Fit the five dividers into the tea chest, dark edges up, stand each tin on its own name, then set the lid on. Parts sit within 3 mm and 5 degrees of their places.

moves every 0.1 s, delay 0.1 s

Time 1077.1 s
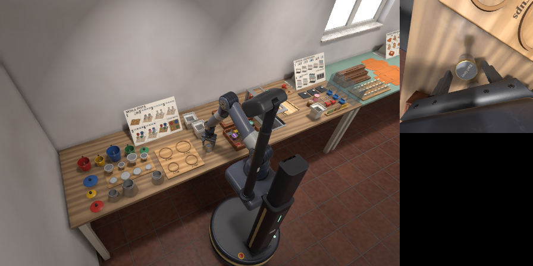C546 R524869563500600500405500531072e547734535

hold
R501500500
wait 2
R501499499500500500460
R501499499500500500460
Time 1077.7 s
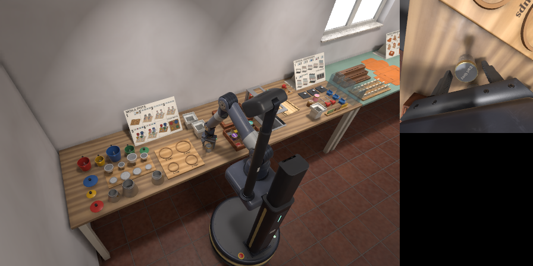C546 R524871563500600500405500531072e547735536

R501499499500500500460
R501499500500500500460
R500499500500500500460
R500499500500500500490
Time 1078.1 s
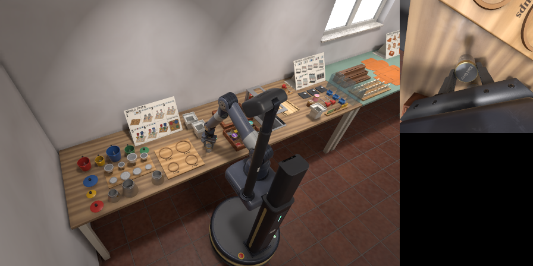C546 R524871563500600500405500531049e547735536

R501495499500500500490
R501488499500500500490
R501476500
R501464500
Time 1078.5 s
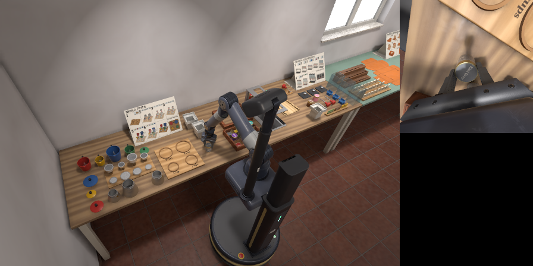C546 R523869563500600500405500531048e547734535

R503456501
R507452504
R513455510500500500500
R521460518
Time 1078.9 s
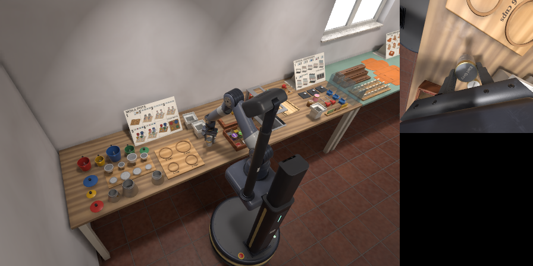C546 R525851564500600500405500531048e555722528

R528470525
R534479530
R537488532
R539494534
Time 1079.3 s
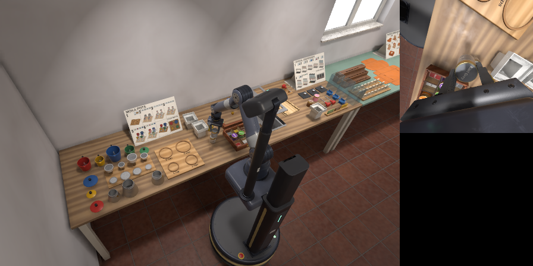C546 R536837574500600500405500531048e566715527

R539498535
R539500535
R538504533
R537508532
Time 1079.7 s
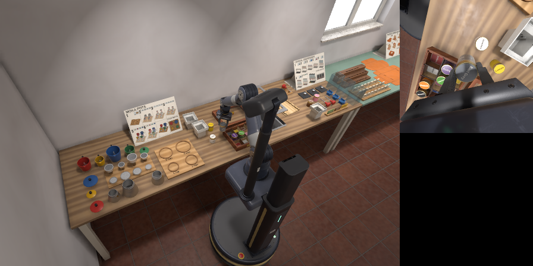C546 R553836589499600499405500531048e574717534

R533513528
R527520523
R516522514
R507519506
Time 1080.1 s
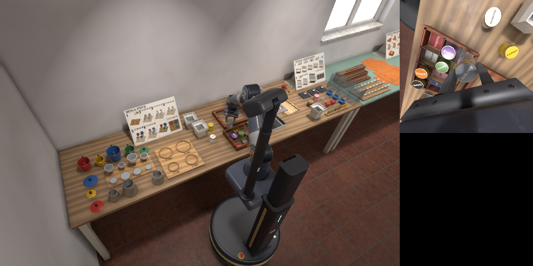C546 R567842602499600499405500531048e581724543

R503514501
R501510500
R500506499500501500500
R500503499
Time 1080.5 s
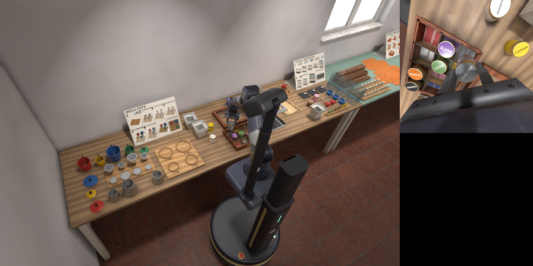C546 R569850603500600500405500531048e581729547

hold
hold
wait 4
R500507499
R500515499
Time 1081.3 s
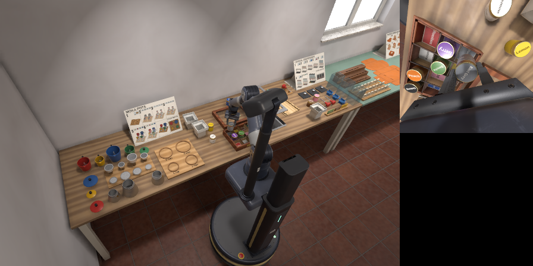C546 R569850603500600500405500532048e581729548

R501523499
R501527499
R501527499
R500523499
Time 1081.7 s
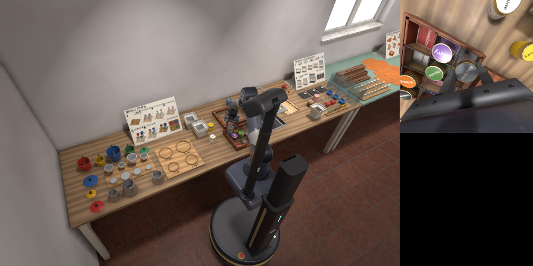C546 R569860603500600499405500532048e580735552

R500517499
R500511499
hold
hold
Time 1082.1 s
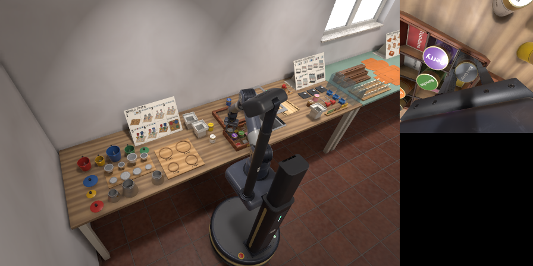C546 R569868603500600500405500532048e579741555

hold
R501500500500500500523
hold
R501499499
